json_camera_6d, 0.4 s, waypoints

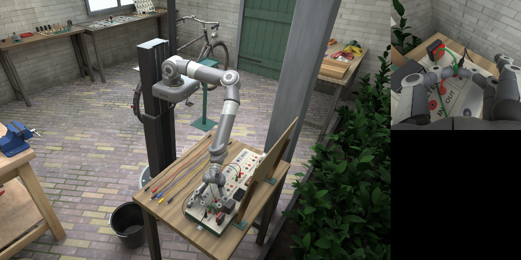R 67 358 1166, -17 92 -36, -98 -17 3, 5, tips 0 -17 159, 30 94 177, 0 11 161, -30 95 176. Base. Camera 1039, 1 -81 -59
{"arm": {"position": [0.067, 0.358, 1.166], "rotation": [0.032, -0.363, -0.931, -0.985, -0.171, 0.033], "gripper": 0.005, "thumb": [0.000, -0.017, 0.159], "index": [0.030, 0.094, 0.177], "middle": [0.000, 0.011, 0.161], "ring": [-0.030, 0.095, 0.176]}, "base": [0.000, 0.000, 0.000]}

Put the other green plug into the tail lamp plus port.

{"arm": {"position": [0.064, 0.358, 1.169], "rotation": [0.058, -0.357, -0.932, -0.980, -0.200, 0.016], "gripper": 0.000, "thumb": [0.000, -0.001, 0.149], "index": [0.030, 0.094, 0.177], "middle": [0.000, -0.012, 0.145], "ring": [-0.030, 0.094, 0.176]}, "base": [0.000, 0.000, 0.000]}
